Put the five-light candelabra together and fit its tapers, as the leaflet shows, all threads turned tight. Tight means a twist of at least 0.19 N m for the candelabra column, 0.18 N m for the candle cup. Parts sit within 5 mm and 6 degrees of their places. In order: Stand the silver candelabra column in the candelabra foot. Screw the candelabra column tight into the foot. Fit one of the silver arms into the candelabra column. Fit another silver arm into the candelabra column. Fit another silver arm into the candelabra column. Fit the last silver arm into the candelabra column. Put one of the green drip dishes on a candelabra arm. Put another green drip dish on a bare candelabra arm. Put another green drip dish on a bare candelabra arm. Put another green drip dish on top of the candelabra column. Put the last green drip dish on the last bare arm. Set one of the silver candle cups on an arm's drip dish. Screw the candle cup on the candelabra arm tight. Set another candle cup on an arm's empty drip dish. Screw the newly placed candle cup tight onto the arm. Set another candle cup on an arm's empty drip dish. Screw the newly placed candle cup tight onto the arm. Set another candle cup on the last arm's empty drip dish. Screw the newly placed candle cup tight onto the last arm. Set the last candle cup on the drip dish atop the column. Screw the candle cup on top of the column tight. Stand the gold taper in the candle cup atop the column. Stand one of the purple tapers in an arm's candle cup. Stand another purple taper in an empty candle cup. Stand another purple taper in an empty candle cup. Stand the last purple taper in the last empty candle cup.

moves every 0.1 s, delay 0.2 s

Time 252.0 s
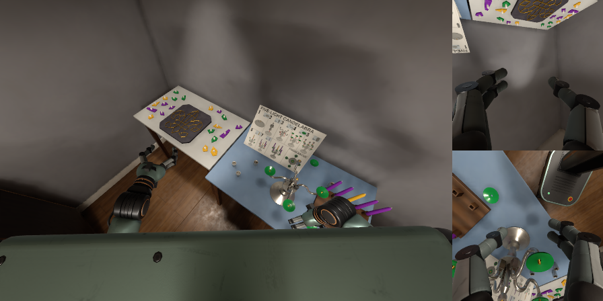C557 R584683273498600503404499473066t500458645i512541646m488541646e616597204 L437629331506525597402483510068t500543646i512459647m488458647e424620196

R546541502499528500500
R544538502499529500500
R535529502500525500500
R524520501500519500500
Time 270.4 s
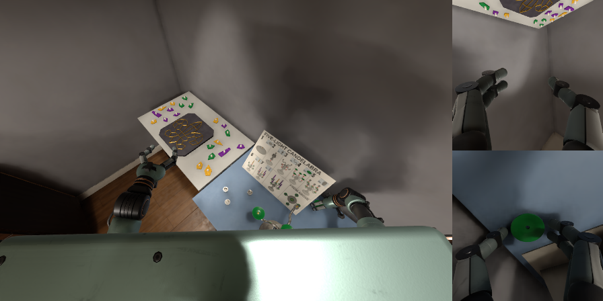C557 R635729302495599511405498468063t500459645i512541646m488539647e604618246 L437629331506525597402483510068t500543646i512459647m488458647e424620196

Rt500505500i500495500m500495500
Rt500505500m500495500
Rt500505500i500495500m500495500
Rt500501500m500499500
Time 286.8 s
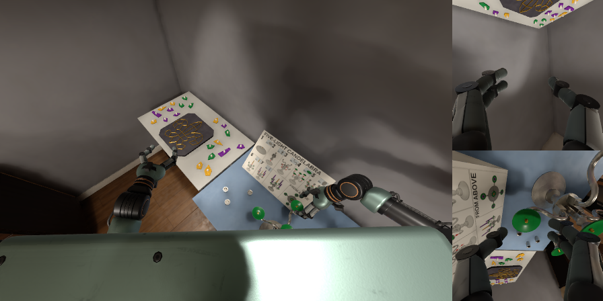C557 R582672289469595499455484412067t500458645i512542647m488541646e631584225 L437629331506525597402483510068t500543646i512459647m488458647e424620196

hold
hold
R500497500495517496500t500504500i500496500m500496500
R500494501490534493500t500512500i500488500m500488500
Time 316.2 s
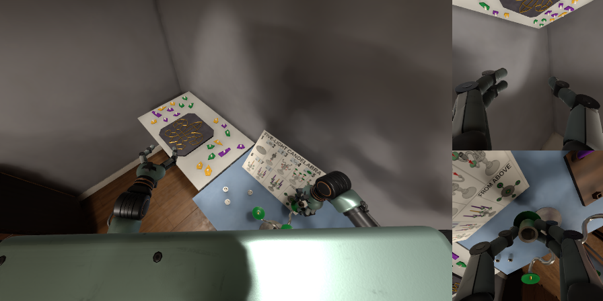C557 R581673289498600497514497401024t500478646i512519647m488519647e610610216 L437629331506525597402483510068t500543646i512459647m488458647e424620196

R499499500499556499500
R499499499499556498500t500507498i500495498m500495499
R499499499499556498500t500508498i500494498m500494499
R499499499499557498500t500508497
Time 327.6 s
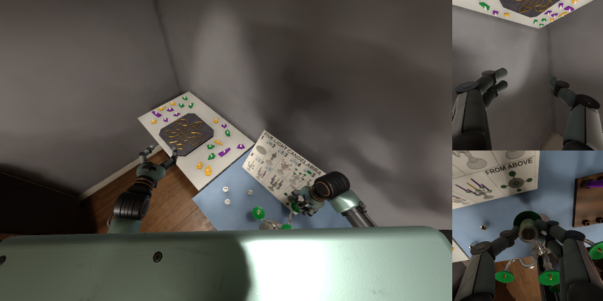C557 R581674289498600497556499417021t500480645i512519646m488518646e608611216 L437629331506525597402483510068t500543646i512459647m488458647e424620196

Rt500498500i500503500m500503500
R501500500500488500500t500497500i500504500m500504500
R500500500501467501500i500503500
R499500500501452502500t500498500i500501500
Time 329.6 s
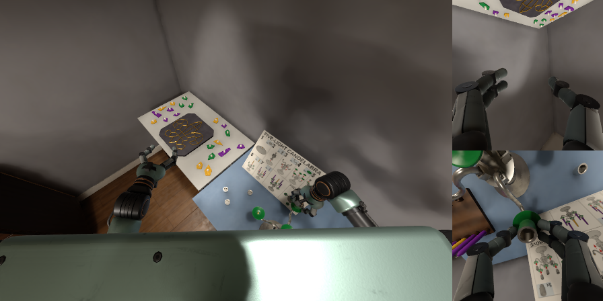C557 R581674289498600497449502586032t500475646i512524646m488524646e608611216 L437629331506525597402483510068t500543646i512459647m488458647e424620196

R499499500501446502500
R499500500501445501500
R500499499501445501500
R500499500501446502500
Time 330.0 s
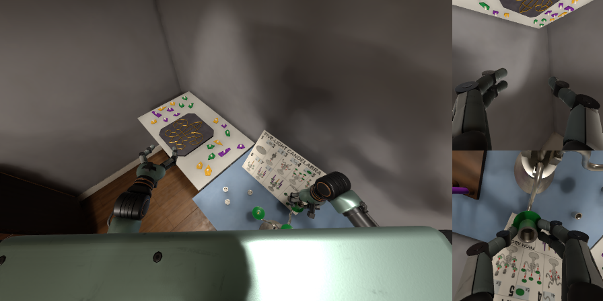C557 R581674289498600498403498525032t500475646i512524646m488524646e609610216 L437629331506525597402483510068t500543646i512459647m488458647e424620196

R500499500501446502500
R500500500501446501500
R499500499501445501500
R499499499501446502500
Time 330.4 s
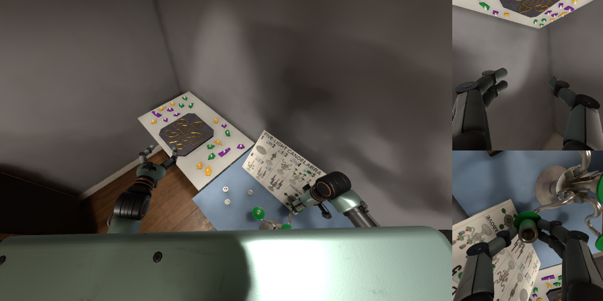C557 R581674289497600497414496449032t500475646i512524646m488524646e609610216 L437629331506525597402483510068t500543646i512459647m488458647e424620196

R499499499501446502500
R500499500501458501500
R500499500501478500500
hold
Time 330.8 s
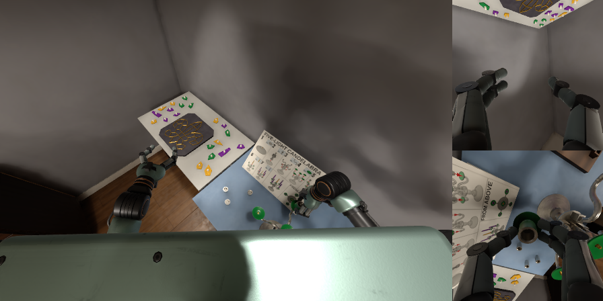C557 R581674289498600497479496402032t500475646i512524646m488524646e609611216 L437629331506525597402483510068t500543646i512459647m488458647e424620196

hold
R499500499500501500500t500504500i500497500m500497500
R498500499t500505500i500491500m500490500
R499499499500501500500t500505500i500494500
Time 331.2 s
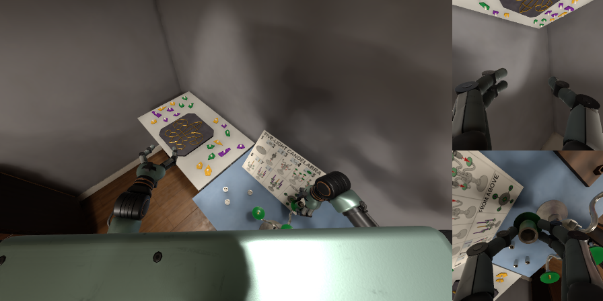C557 R581674289498600497485497401031t500475646i512524646m488524646e609611216 L437629331506525597402483510068t500543646i512459647m488458647e424620196

R499499499500502500500t500501500i500496500m500496500
R500499499500507500500t500505498i500498499m500499499
R499499500500514500500t500514495i500491497m500492497
R499500500500527499500t500522490i500485494m500485494
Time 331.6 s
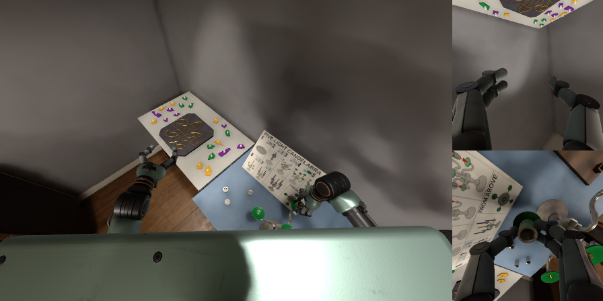C557 R581674288498600497482497402023t500477646i512519647m488517647e608611216 L437629331506525597402483510068t500543646i512459647m488458647e424620196

R499500500499540499500t500524489i500482493m500482493
R500499499499546499500i500481493
R500499499499549499500
R499499499499549499500
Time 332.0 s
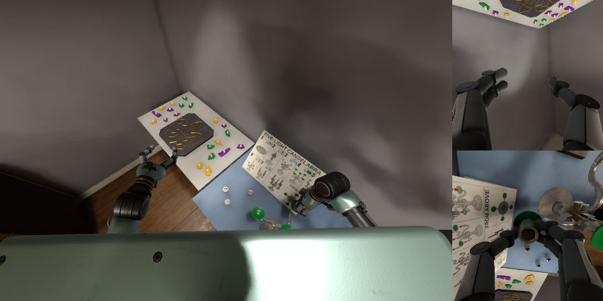C557 R581674289498600497435496424019t500481645i512518646m488516646e609611216 L437629331506525597402483510068t500543646i512459647m488458647e424620196

R499499499499548498500
R499499499499548498500
R499500499499549499500
R499500499499549499500
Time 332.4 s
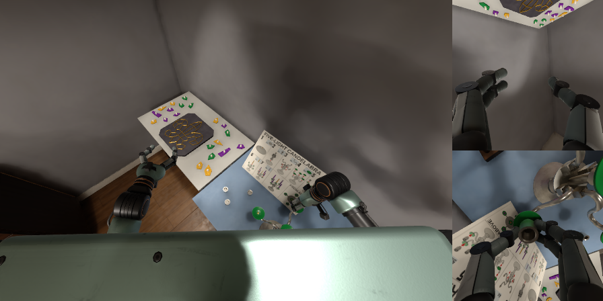C557 R581674289498600497403498476019t500481645i512518646m488516646e608611215 L437629331506525597402483510068t500543646i512459647m488458647e424620196

R499500499499548499500
R499499499499548499500
R499499499499548498500
R499499499499538499500
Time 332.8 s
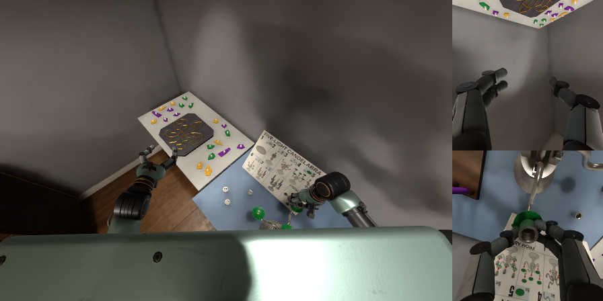C557 R581674289498600498410499544019t500481645i512518646m488516646e608611215 L437629331506525597402483510068t500543646i512459647m488458647e424620195

R499499499500528499500
R500500499500523499500
R499499499500523499500
R499499499499523500500
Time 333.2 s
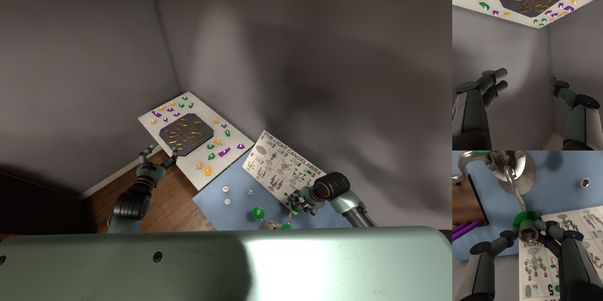C557 R581674289499600498444501583019t500481645i512518646m488516646e608611215 L437629331506525597402483510068t500543646i512459647m488458647e424620196

R499499500499522500500
R500499500500493500500
R499499499
hold
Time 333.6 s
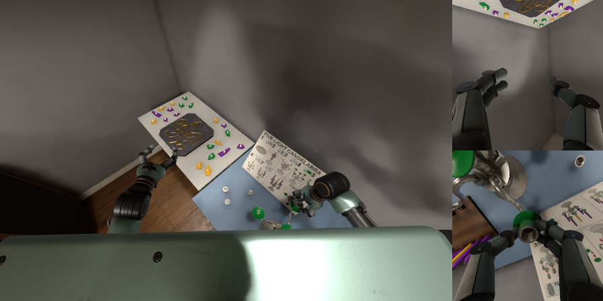C557 R581674289498600497463502593019t500481645i512518646m488516646e608611215 L437629331506525597402483510068t500543646i512459647m488458647e424620196

hold
hold
R500499499500506499500
R500499499500513499500t500522491i500481492m500485494
R500499499500516499500
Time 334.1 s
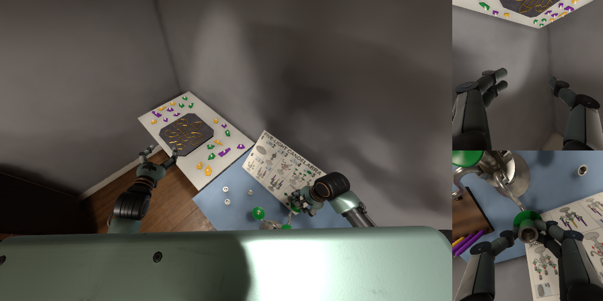C557 R581674288498600498457501590019t500481645i512518646m488515646e608611215 L437629331506525597402483510068t500543646i512459647m488458647e424620195

R499499499500516500500
R499499500500515500500
R499499500499515500500
R499499500499516500500
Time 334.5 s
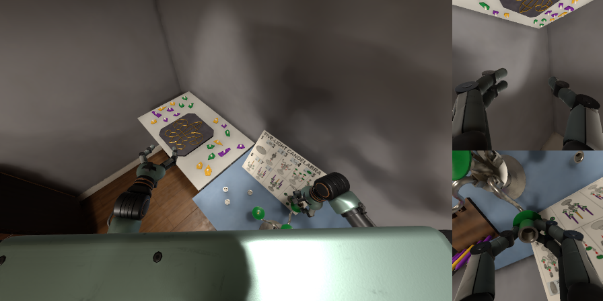C557 R581674288499600498476502597019t500481645i512517646m488516646e608611215 L437629331506525597402483510068t500543646i512459647m488458647e424620196

R499499500500515499500
R499499500500510499500
Rt500521491i500483493
hold
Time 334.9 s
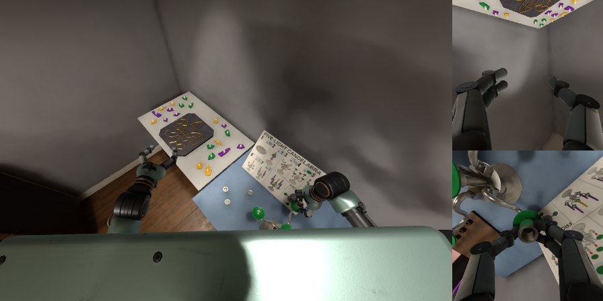C557 R581674288499600497497503600019t500480645i512517646m488516646e607612215 L437629331506525597402483510068t500543646i512459647m488458647e424620196

hold
Rt500511496i500491497m500492497
Rt500501500i500499500m500499500
Rt500499500i500501500m500501500
Rt500498500i500503500m500502500
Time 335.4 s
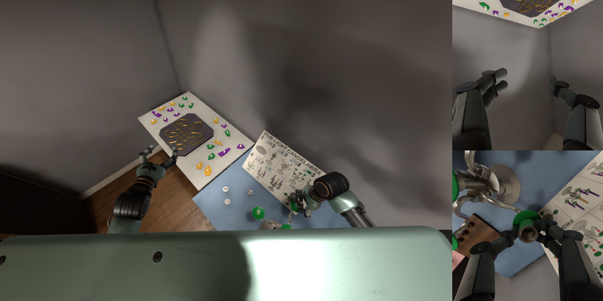C557 R581674289499600497500503600020t500480645i512517646m488516646e607612215 L437629331506525597402483510068t500543646i512459647m488458647e424620196

Rt500497500i500504500m500503500
Rt500492500i500509500m500509500
Rm500509500
Rt500496500
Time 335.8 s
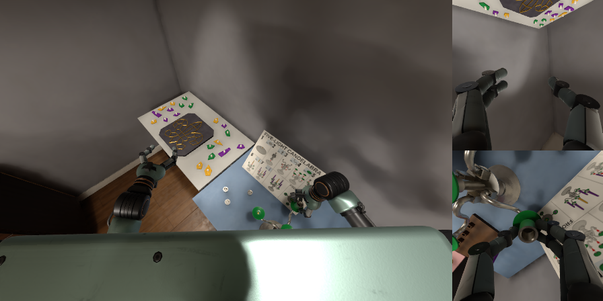C557 R581674289499600497501503600027t500476646i512521646m488520646e607612215 L437629331506525597402483510068t500543646i512459647m488458647e424620196

hold
hold
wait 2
R500492499
R500485499
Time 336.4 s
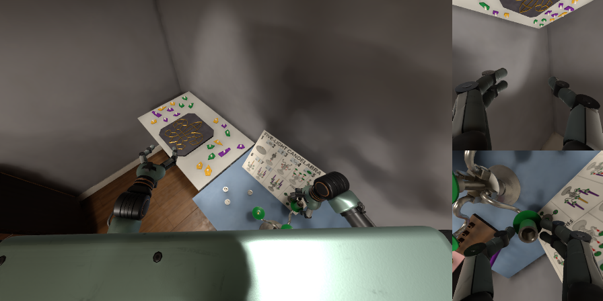C557 R581674289499600497501503600040t500471646i512528647m488528646e607612215 L437629331506525597402483510068t500543646i512459647m488458647e424620196

R500479499500499500500
R499477500500498500500
R499477500500495500500
R499480500500493501500
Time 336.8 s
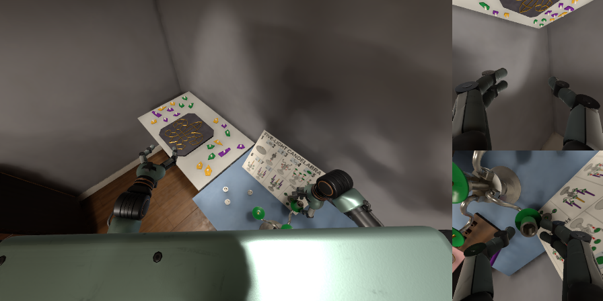C557 R581669288499600497500503600040t500471646i512528647m488528646e612608217 L437629331506525597402483510068t500543646i512459647m488458647e424620196

R500488499500494501500
hold
R499499499
hold
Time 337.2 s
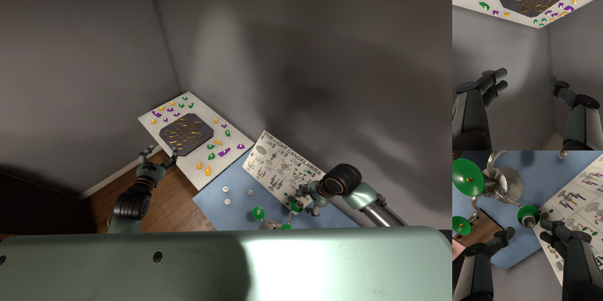C557 R581661288499600497492502600040t500471646i512528647m488528646e621600221 L437629331506525597402483510068t500543646i512459647m488458647e424620196

R499499500 B500501500
B497507504
B491519512
B484532520
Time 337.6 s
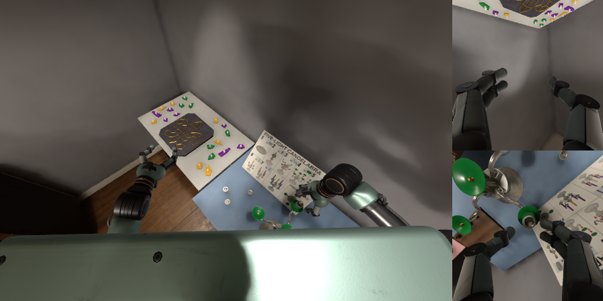C557 R580661288499600497492503600040t500471646i512528647m488528646e620600221 L437629331506525597402483510068t500543646i512459647m488458647e423620195

B479543526
B475551531
B473554533
B473554534
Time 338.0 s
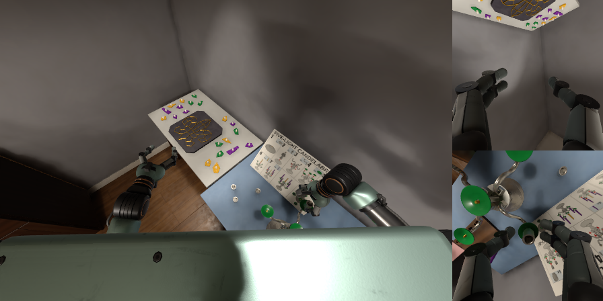C557 R579662288498600497492503600040t500471646i512528647m488528646e618600220 L435629330505526596402482510068t500543646i512459647m488458647e420619194

B476548530
B481540525
B486530519
B492516511
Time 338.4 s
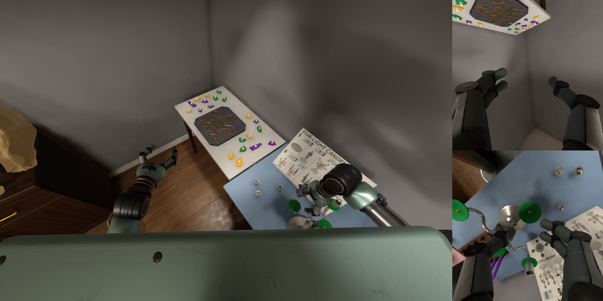C557 R582661289499600497492502600040t500471646i512528647m488528646e623600222 L437629331506525597402483510068t500543646i512459647m488458647e426620196

hold
hold
hold
hold
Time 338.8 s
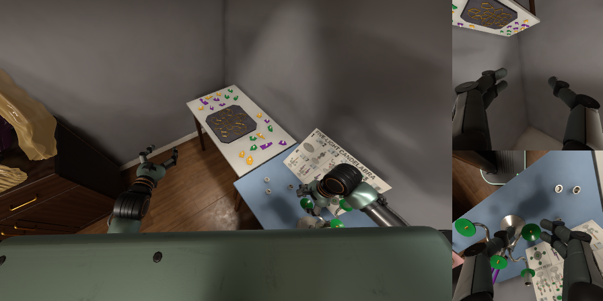C557 R582661289499600498492502600040t500471646i512528647m488528646e623600222 L437629331506525597402483510068t500543646i512459647m488458647e426620196

hold
hold
hold
hold
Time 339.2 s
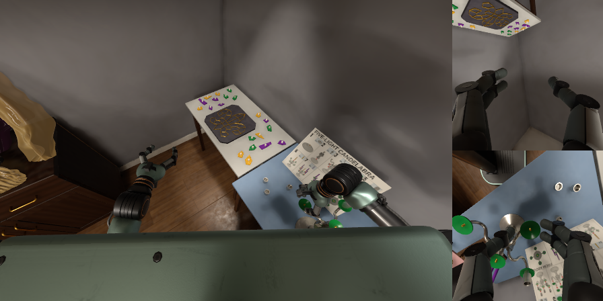C557 R580661288499600497492503600040t500471646i512528647m488528646e620600221 L436629331506525597402483510068t500543646i512459647m488458647e423620195

hold
hold
R504504510500493500500
R508510523500487500500
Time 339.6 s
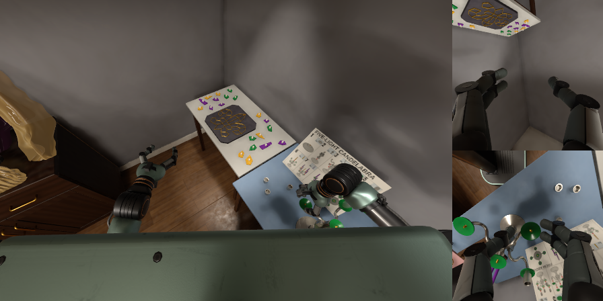C557 R581661288499600497492503600040t500471646i512528647m488528646e621600222 L437629331506525597402483510068t500543646i512459647m488458647e424620196

R513517537501485500500
R517524546501486500500
R519532550500484500500
R519539547500481500500
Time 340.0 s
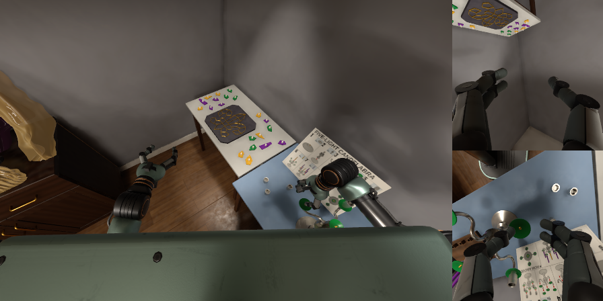C557 R584665297499600498478502597040t500471646i512528647m488528646e614609225 L437629331506525597402483510068t500543646i512459647m488458647e424620196

R518546539501476500500
R517552531502471500500
R514554523503467499500
R511554518503466499500
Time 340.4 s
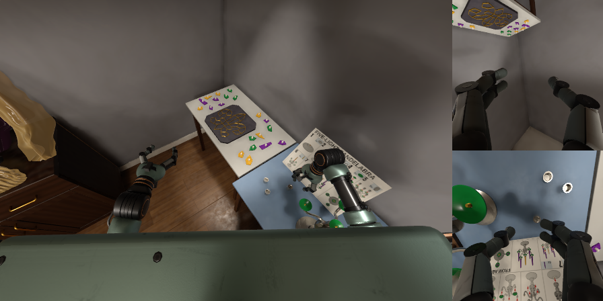C557 R592682316498600496452502588040t500471646i512528647m488528646e599622239 L437629331506526597402483510068t500543646i512459647m488458647e424620195

R507544511503471499500
R504530505502479499500
R502518501502488499500
R501510500502494499500
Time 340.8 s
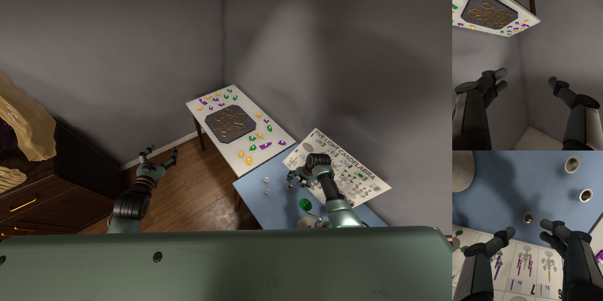C557 R596703325499600498418500557040t500471646i512528647m488528646e590625249 L437629331506525597402483510068t500543646i512459647m488458647e424620195

R501504500501497499500
hold
R500500500
hold
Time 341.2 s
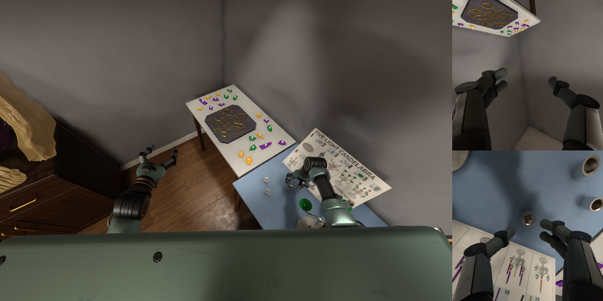C557 R597709326500600500411500546040t500471646i512528647m488528646e588626251 L437629331506525597402483510068t500543646i512459647m488458647e424620195

hold
hold
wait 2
R500498498
hold
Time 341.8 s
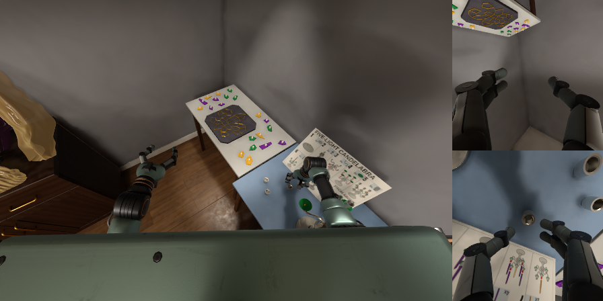C557 R597709326500600500411500546040t500471646i512528647m488528646e588626251 L437629331506525597402483510068t500543646i512459647m488458647e424620195

hold
hold
R499510498500504500500
R498521498500507500500
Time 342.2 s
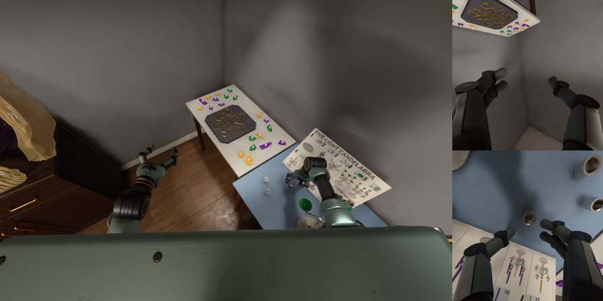C557 R597709326500600500411500546040t500471646i512528647m488528646e588626251 L437629331506525597402483510068t500543646i512459647m488458647e424620195

R498523498501506500500
R499520499
R499516499
R500514499500500500500
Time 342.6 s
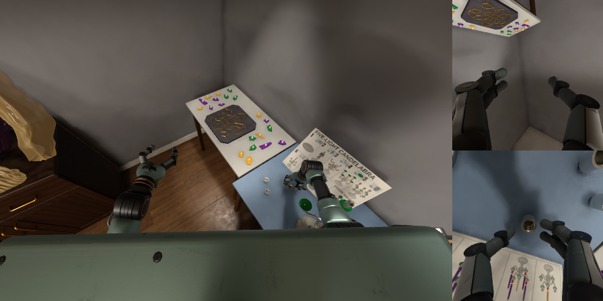C557 R597717325500600500415500553040t500471646i512528647m488528646e586626253 L437629331506525597402483510068t500543646i512459647m488458647e424620195

R500511499
R500508500
R499505499
R499502499
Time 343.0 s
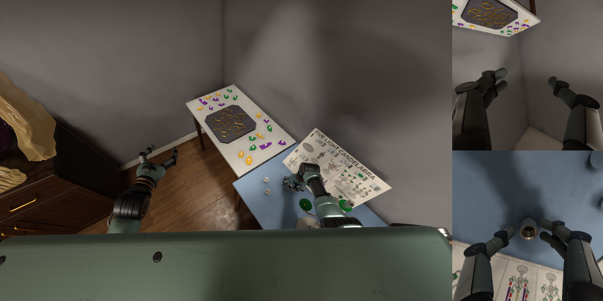C557 R597723325500600500415500553040t500471646i512528647m488528646e583626257 L437629331506525597402483510068t500543646i512459647m488458647e424620195

hold
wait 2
Rt500509500i500492500m500492500
Rt500512500i500488500m500489500
Rt500511500i500488500m500489500
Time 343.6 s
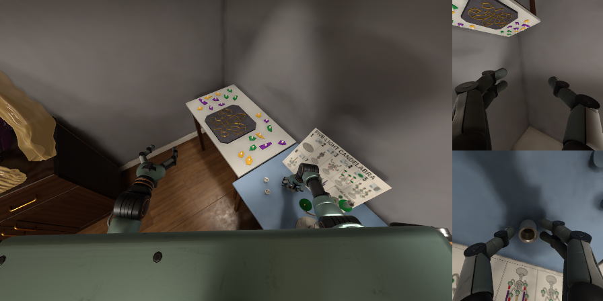C557 R596724325500600500415500553040t500471646i512528647m488528646e583626257 L437629331506525597402483510068t500543646i512459647m488458647e424620195

Rt500506498i500495499m500496499
Rt500512495i500492497m500492497
Rt500518492i500488495m500487495
R500499500
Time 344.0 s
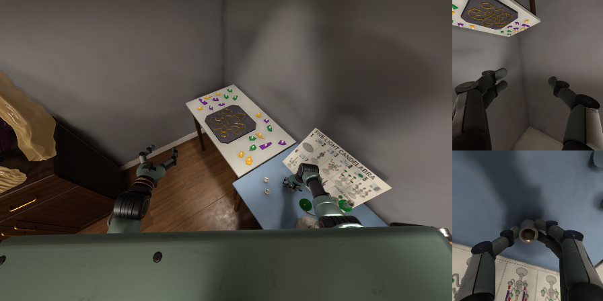C557 R596724325500600500415500553022t500480646i512519647m488520646e583626257 L437629331506525597402483510068t500543646i512459647m488458647e424620195

R500499500t500517493i500487495m500486495
Rt500518493i500486495m500484495
hold
hold
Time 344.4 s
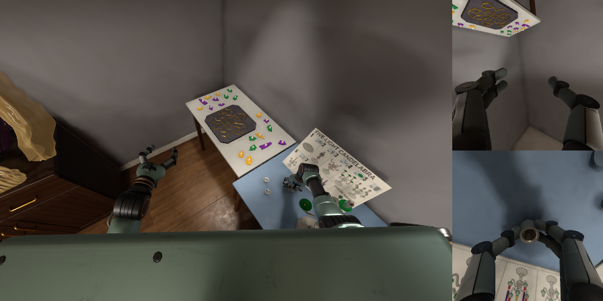C557 R597724325500600500415500553019t500482645i512518646m488519646e583626258 L437629331506525597402483510068t500543646i512459647m488458647e424620195

R500491499
R500482499500499500500
R500469499500492500500t500516493i500487496m500486495
R498459498500483500500
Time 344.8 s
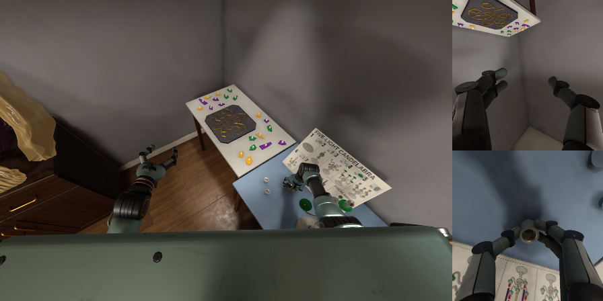C557 R597721325500600500415500552019t500482645i512518646m488519646e584626255 L437629331506525597402483510068t500543646i512459647m488458647e424620195

R495447499499469500500i500488496
R492442496498458501500t500515494
R491440489498450501500m500487495
R491442480499446501500
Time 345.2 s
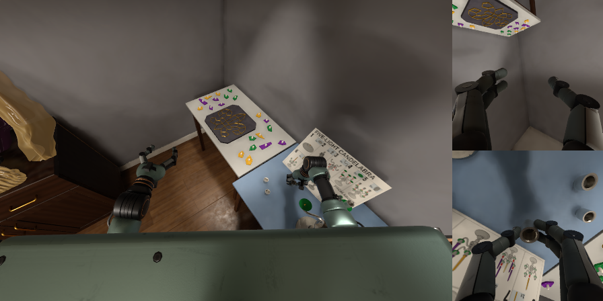C557 R595704325500600500403500523019t500482645i512518646m488519646e588626250 L437629331506525597402483510068t500543646i512459647m488458647e424620195

R491443470499444502500
R493444462499444502500
R493451457500444502500
R491460455500443501500
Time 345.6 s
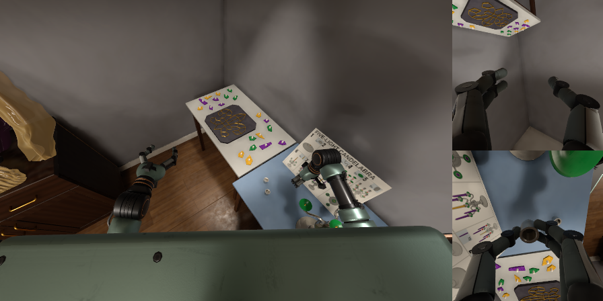C557 R592680316500600498414499449019t500482645i512518646m488519646e598622240 L437629331506525597402483510068t500543646i512459647m488458647e424620195

R488474455499444501500
R486484455499445501500
R487494464499455502500
R490500475499466502500
